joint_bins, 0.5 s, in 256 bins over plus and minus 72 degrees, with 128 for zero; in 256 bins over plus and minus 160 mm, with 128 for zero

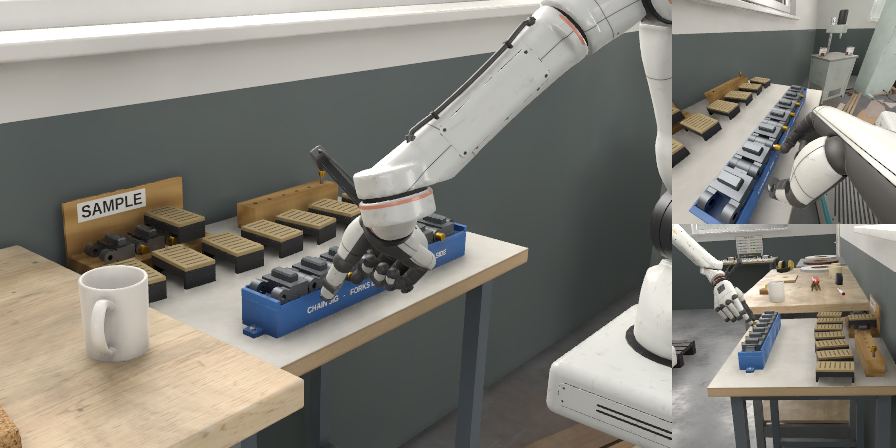R joints -60 16 116 -74 90 155, 467 286 64, 57 4 -82, 8 -100 1, 32, tips 21 29 176, 21 104 178, 9 62 105, -14 57 94, -30 56 85. Torso joints 430. Base. Camera -282 1168 538, 62 -71 -32, -75 -66 2

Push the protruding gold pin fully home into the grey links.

134 132 122 127 125 124 60 128 128 128 128 128 128 128 128 128 128 128 128 128 128 128 128 127 128 128
